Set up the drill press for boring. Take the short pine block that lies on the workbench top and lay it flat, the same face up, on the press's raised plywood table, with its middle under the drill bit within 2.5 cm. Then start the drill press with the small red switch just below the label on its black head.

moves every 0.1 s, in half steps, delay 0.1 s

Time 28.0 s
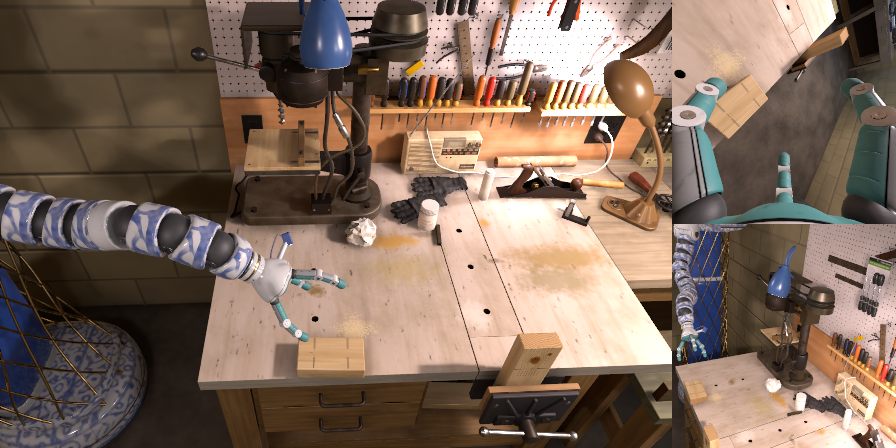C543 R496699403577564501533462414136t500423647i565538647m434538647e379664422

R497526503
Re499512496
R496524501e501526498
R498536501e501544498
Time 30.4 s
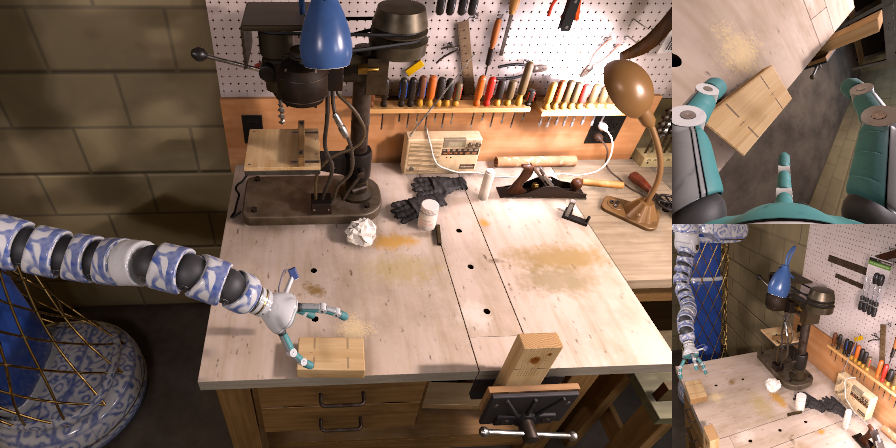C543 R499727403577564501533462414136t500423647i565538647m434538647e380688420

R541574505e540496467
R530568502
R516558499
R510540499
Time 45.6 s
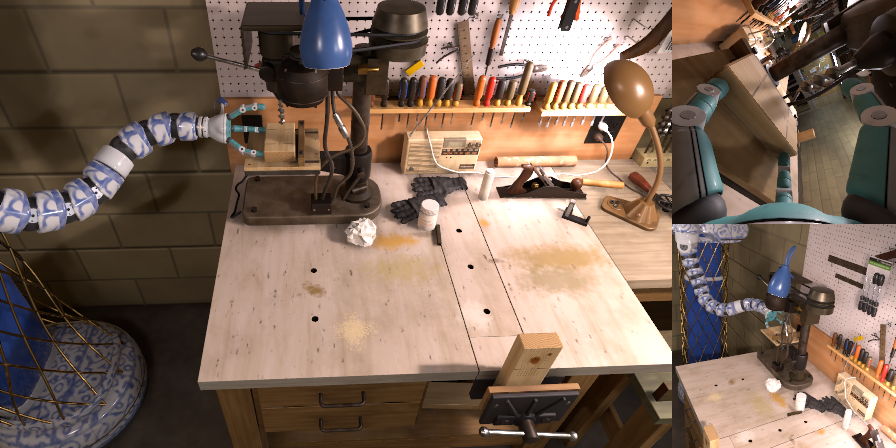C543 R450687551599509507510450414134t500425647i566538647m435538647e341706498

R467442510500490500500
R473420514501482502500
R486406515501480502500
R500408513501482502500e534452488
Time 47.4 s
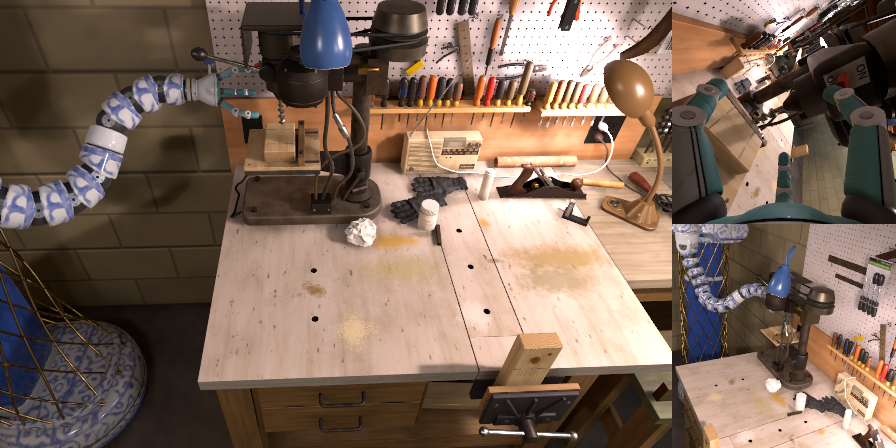C543 R447658554598510519521450416122t500425647i550529650m435538647e348691497

R502480501
hold
hold
hold
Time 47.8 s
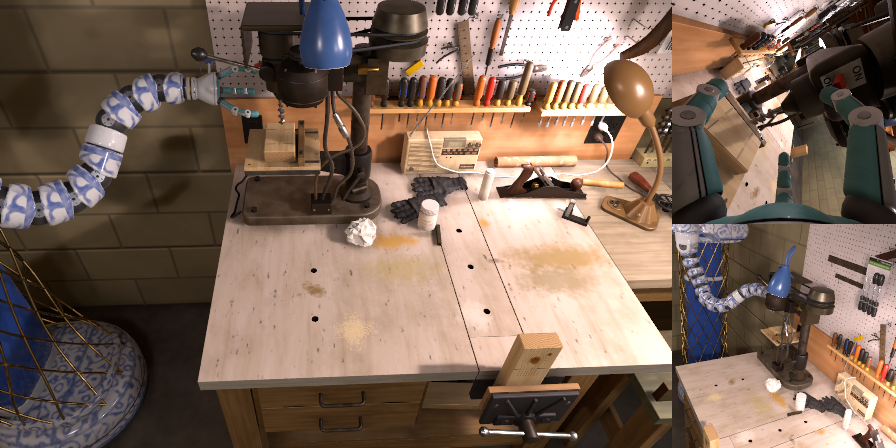C543 R447657554598510519521450416120t500425647i547527650m435538647e348691497

R502482501
R502478501
R502478501
hold
hold
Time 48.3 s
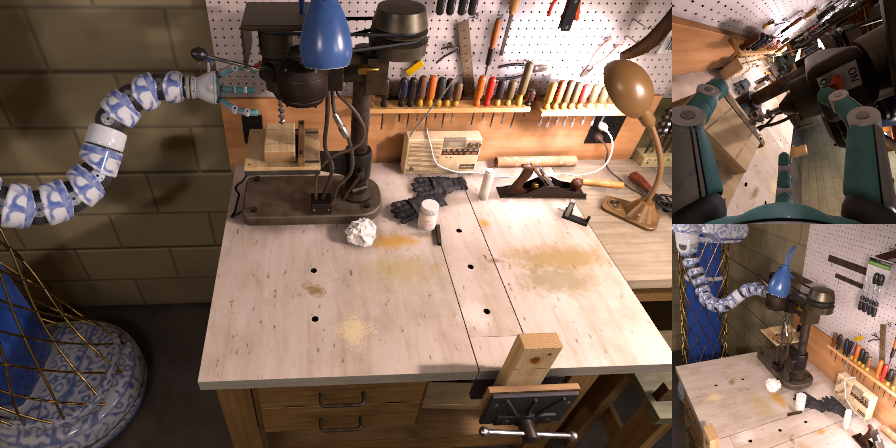C543 R447656554598510519521450416118t500425647i545525650m435538647e348690497

hold
hold
hold
hold
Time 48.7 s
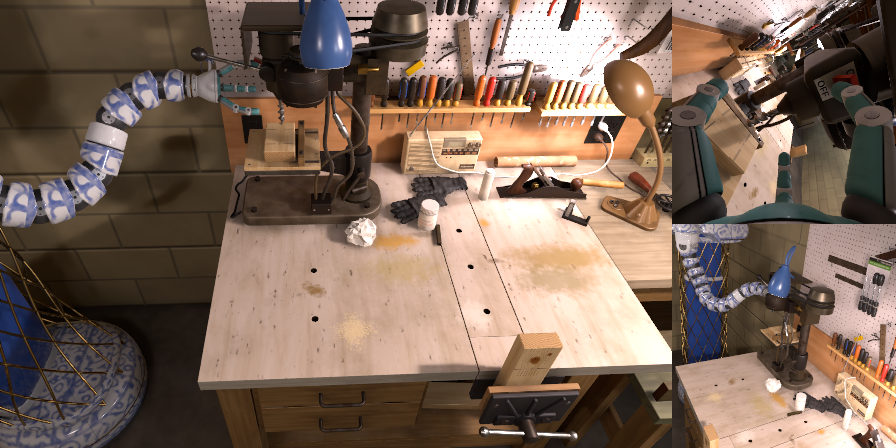C543 R448655554598510519521450416128t500425647i558533649m435538647e349689498

hold
hold
R479500500500498500500t500493500i515509497m494503500
R461508495501496502500i517510496
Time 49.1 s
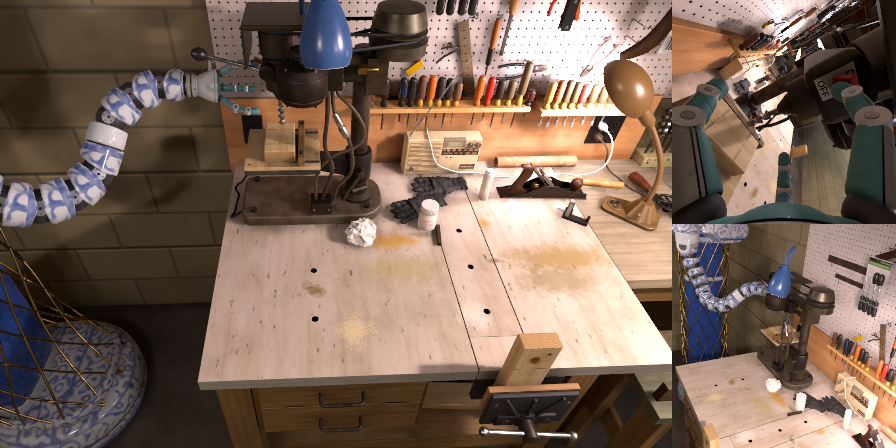C543 R448655554598510519522450416128t500425647i558533649m435538647e349689498

R442520480498488509500i518511495
R432532462496480514500i516509494
R430546446492472521500i505503498e487520398
R429548442490468524500i497498501e489516391
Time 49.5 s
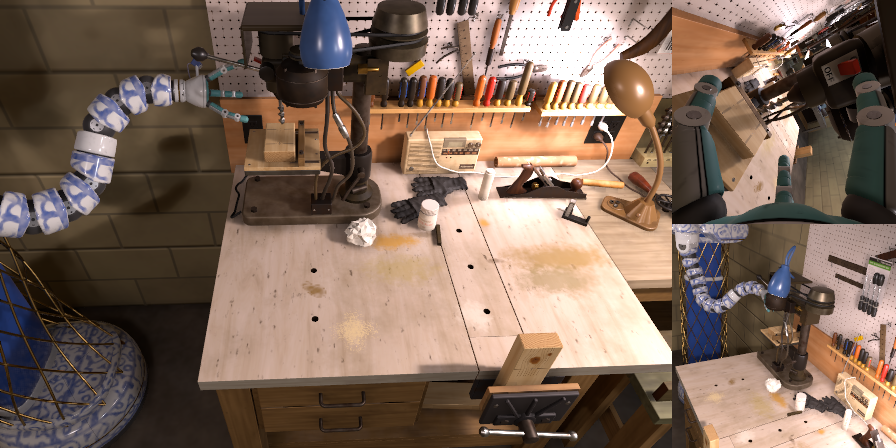C543 R438659550595516527531451419142t500418647i577545644m429541647e346692492

R434544444490468524500i494496503e490512401
R440544451492472521500i495497502e488512416
R453530462494478516500e490508438
R467522472495484512500
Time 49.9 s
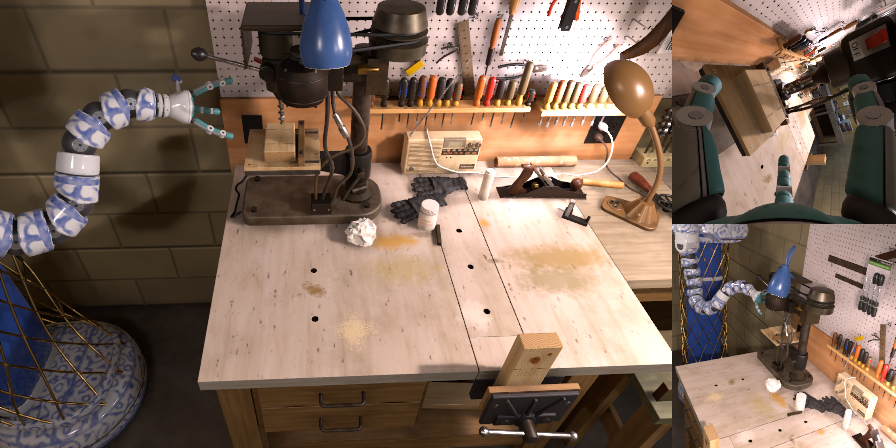C543 R427667541586529541551452428142t500418647i572541647m429541647e343695474

R479512485496490507500
hold
hold
hold
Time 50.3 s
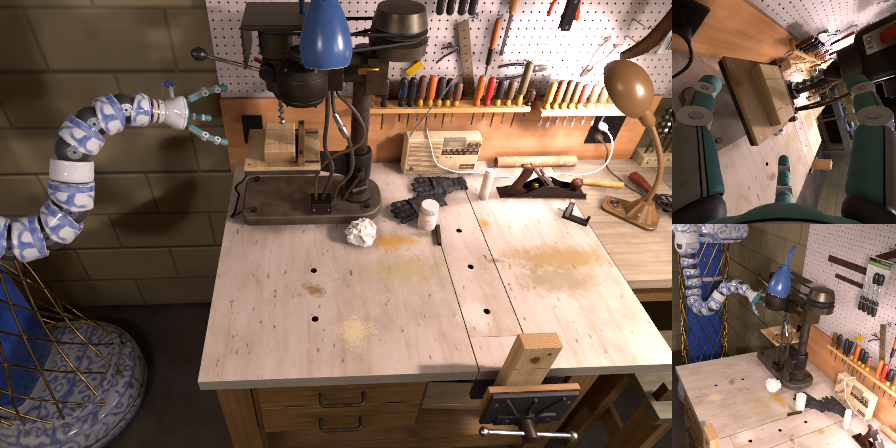C543 R424669538582534546557453432142t500418647i571541647m429541647e343695469

hold
hold
hold
R497500503
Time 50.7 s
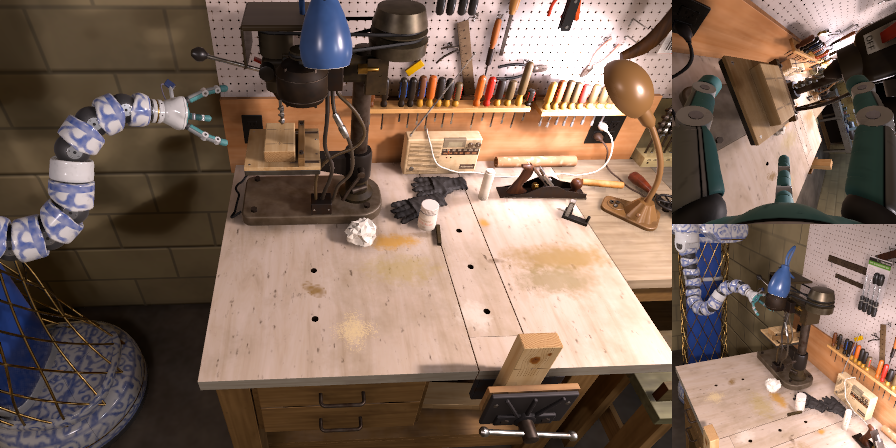C543 R424669538582534546557453432142t500418647i571541647m429541647e343695469

hold
hold
hold
hold
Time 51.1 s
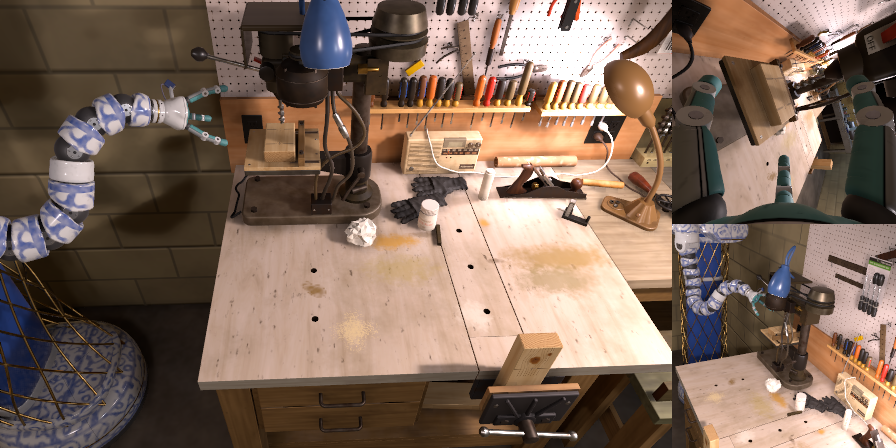C543 R424670538582534546557453432142t500418647i571541647m429541647e342695469

hold
hold
hold
hold
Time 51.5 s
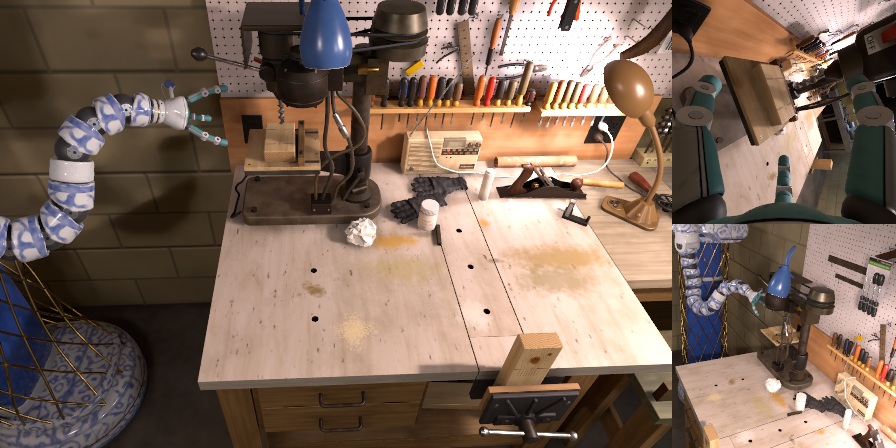C543 R424670538582534546557453432142t500418647i571541647m429541647e342695469

hold
hold
hold
hold
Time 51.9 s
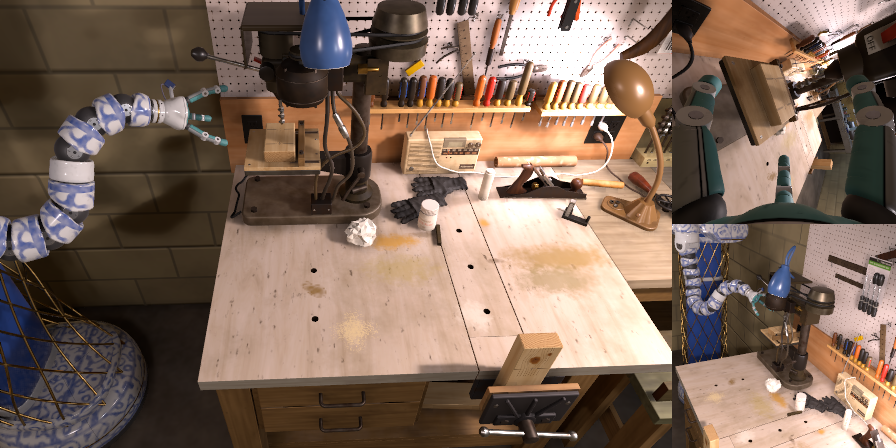C543 R424670538582534546557453432142t500418647i571541647m429541647e342695469

hold
hold
hold
hold
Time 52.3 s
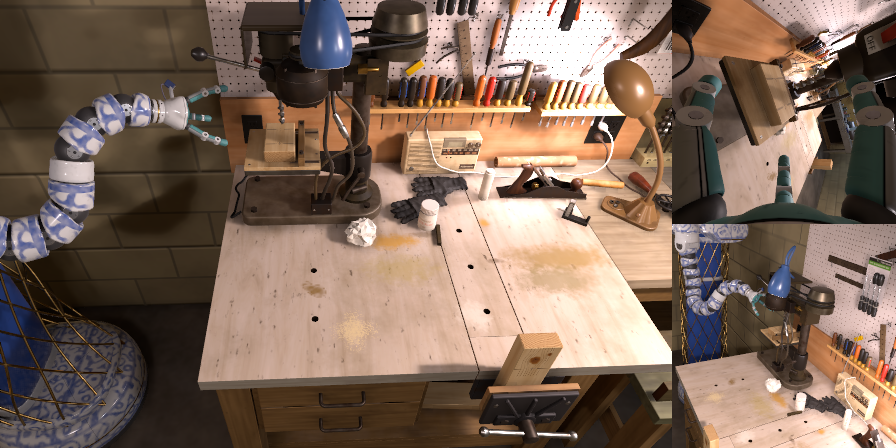C543 R424670538582534546557453432142t500418647i571541647m429541647e342695469

hold
hold
hold
hold
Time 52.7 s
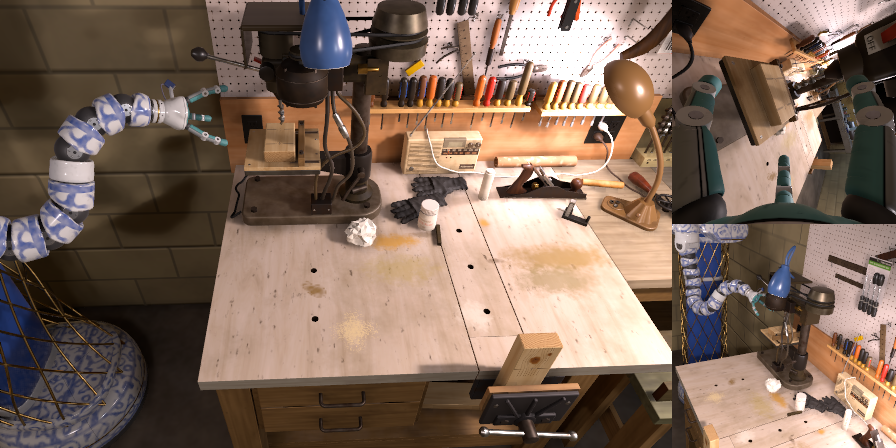C543 R424670538582534546557453432142t500418647i571541647m429541647e342695469

hold
hold
hold
hold
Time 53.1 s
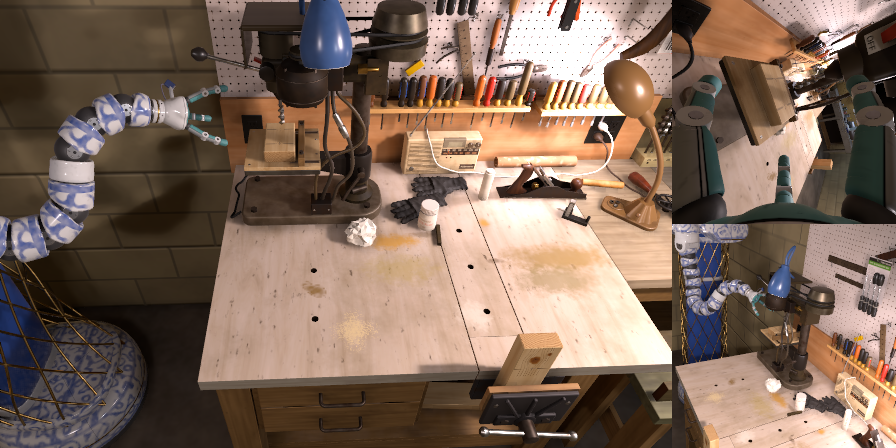C543 R424670538582534546557453432142t500418647i571541647m429541647e342695469

hold
hold
hold
hold
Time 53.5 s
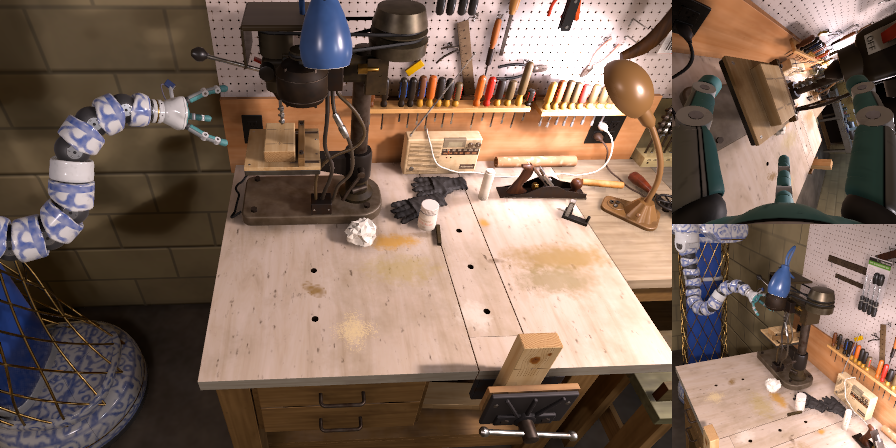C543 R424670538582534546557453432142t500418647i571541647m429541647e342695469

hold
hold
hold
hold
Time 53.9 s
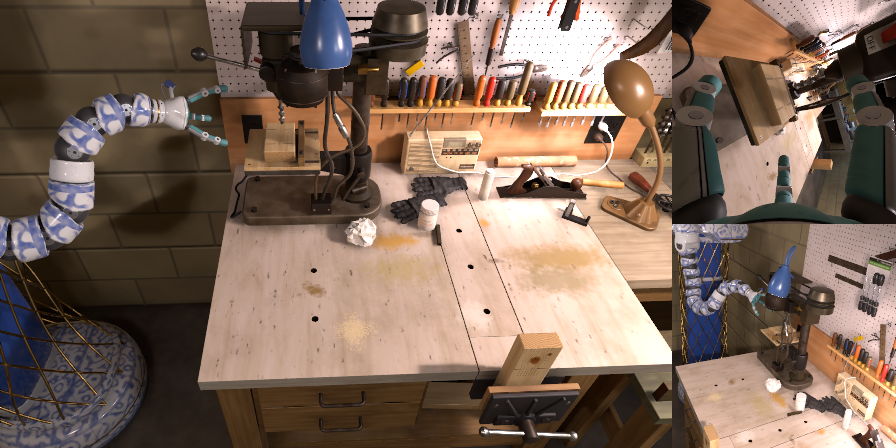C543 R424670538582534546557453432142t500418647i571541647m429541647e342695469

hold
hold
hold
hold
hold
R498500501
done
